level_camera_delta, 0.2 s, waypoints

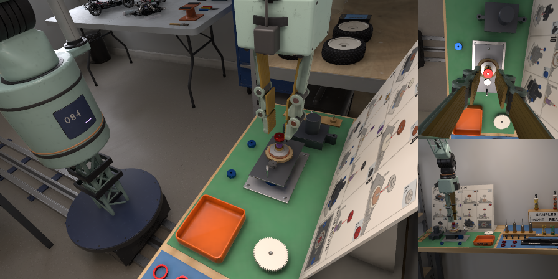R 90 339 424, 0 100 0, 81 0 -59, 32. Camera 475, -10 65 76, 99 15 0

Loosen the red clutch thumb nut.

R500512499499528500500
